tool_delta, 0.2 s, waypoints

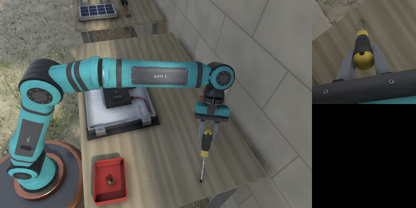R 201 621 390, -6 86 -51, -99 0 12, 32. Camera 734, 2 75 66, 100 -3 0

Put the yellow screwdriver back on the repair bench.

R446499524500498500489
